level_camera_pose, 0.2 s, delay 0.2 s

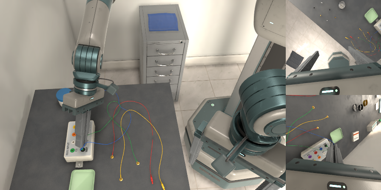R -188 681 362, -15 84 -52, -45 -53 -72, 4. L 169 516 194, 0 100 0, -80 0 60, 128. Camera 784, 0 78 63, 100 0 0
R453670340485584448455447428004 L542629298500600500420500560128

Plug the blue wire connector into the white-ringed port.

R447670347490592461404481479000
